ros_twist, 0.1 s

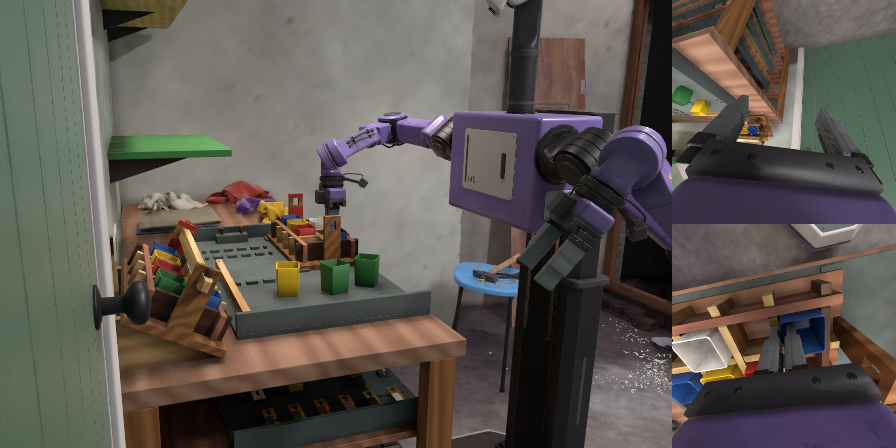R 388 -341 91, 0 3 -100, 1 100 3, 10. L 340 446 210, 52 -24 -82, 42 91 0, 94. Base. Camera 920 1124 470, -34 -91 -23, -94 35 1

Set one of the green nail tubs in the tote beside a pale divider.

right_twist: {linear: {x: 0.000, y: 0.001, z: 0.110}, angular: {x: 0.00, y: 0.00, z: 0.00}}
right_gripper: {position: 0.017}
left_twist: {linear: {x: 0.000, y: 0.000, z: 0.000}, angular: {x: 0.00, y: 0.00, z: 0.00}}
left_gripper: {position: 0.094}
cmd_vel: {linear: {x: 0.000, y: 0.000}, angular: {z: 0.00}}
